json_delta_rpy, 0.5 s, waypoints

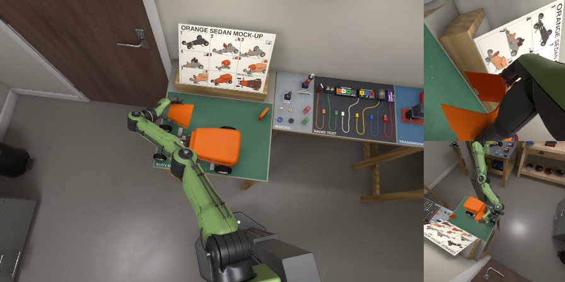R 164 -749 1043, -64 19 -75, -41 -90 13, 82, tips 15 -3 125, 21 95 127, 4 94 126, -12 92 122. Base. Camera 95 -269 2220, -5 -26 -97, -98 20 0

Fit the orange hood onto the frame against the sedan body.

{"arm": {"position": {"x": 41.2, "y": 94.8, "z": -38.5}, "rotation": {"roll": 7.7, "pitch": 5.3, "yaw": 4.5}, "grip": 0.70, "thumb": {"thumb_x": -1.5, "thumb_y": 17.0, "thumb_z": 1.0}, "index": {"index_x": -0.2, "index_y": -2.4, "index_z": 0.0}, "middle": {"middle_x": 0.6, "middle_y": -11.0, "middle_z": -0.2}, "ring": {"ring_x": 0.5, "ring_y": -1.2, "ring_z": 0.1}}, "base": {"forward": -0.1, "left": 0.0, "turn_left": 0.0}}
